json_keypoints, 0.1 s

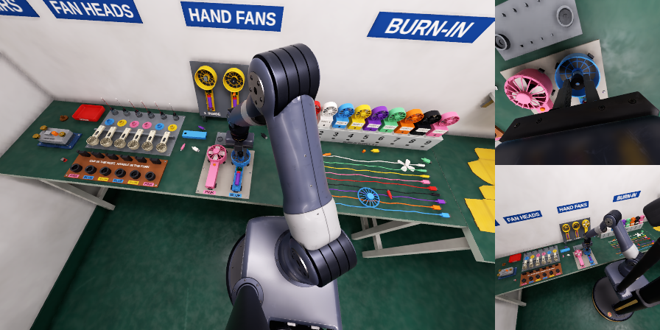R 454 244 58, 0 0 -100, 0 -100 0, 25. Base. Camera 7 162 743, 49 6 -87, 11 -99 0
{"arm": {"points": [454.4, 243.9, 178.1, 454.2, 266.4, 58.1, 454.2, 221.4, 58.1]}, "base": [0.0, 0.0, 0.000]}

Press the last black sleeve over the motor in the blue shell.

{"arm": {"points": [454.2, 243.6, 173.3, 454.1, 263.7, 53.3, 454.0, 223.8, 53.2]}, "base": [0.1, 0.0, 0.000]}
